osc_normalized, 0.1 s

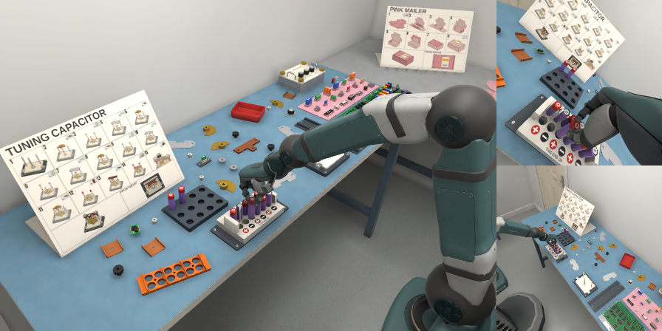R 562 -100 92, -1 -1 -100, 98 -20 -1, 6, tips 15 32 124, 16 61 125, 7 45 63. Base. Camera 183 582 797, 40 -69 -60, -85 -52 3

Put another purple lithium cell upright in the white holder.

[0.001, 0.000, -0.008, 0.000, 0.000, 0.000, 1.00, 0.000, 0.000, 0.000, 0.000, 0.000, 0.000, 0.000, 0.000, 0.000, 0.000, 0.000, 0.000]
